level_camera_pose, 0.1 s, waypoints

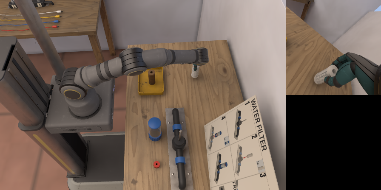R 205 967 807, 0 100 0, 26 0 97, 27, tips 13 19 104, 17 58 105, 3 58 105. Base. Camera 1053, -5 83 55, 100 6 0
R551742452500600500526500597027t500500500i500500500m500500500 B500500500

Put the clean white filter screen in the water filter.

R550729449500600500525500597012t501512498i500493499m500495499 B500499500
